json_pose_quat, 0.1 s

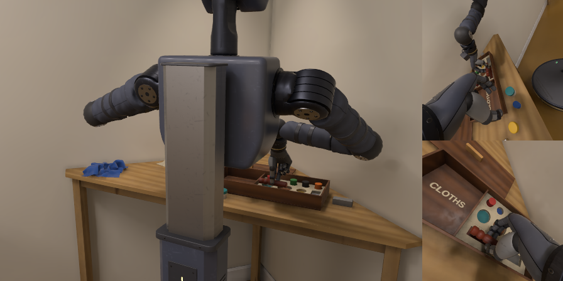R 457 -35 69, -28 1 -96, 96 -1 -28, 16, tips 16 31 124, 24 62 125, 6 62 126, -10 42 56, -22 42 51. L 367 215 193, 0 0 -100, -18 98 0, 46, tips 15 -16 124, 23 -77 126, 6 -77 125, -10 -40 66, -21 -39 60. Base. Camera -849 -402 550, 87 42 -24, 44 -90 1
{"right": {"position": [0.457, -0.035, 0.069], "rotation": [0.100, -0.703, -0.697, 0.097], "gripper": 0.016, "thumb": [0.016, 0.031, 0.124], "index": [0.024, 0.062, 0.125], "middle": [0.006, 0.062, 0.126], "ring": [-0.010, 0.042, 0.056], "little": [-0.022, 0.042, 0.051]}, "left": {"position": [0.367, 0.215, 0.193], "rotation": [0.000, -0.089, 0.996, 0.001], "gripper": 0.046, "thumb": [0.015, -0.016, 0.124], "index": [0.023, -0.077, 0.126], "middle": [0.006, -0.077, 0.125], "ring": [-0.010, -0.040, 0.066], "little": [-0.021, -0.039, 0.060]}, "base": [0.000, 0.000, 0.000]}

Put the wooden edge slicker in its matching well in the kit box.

{"right": {"position": [0.457, -0.036, 0.066], "gripper": 0.001, "thumb": [0.017, 0.050, 0.117], "index": [0.022, 0.052, 0.122], "middle": [0.006, 0.050, 0.121], "little": [-0.021, 0.041, 0.052]}, "left": {"index": [0.023, -0.077, 0.125]}}
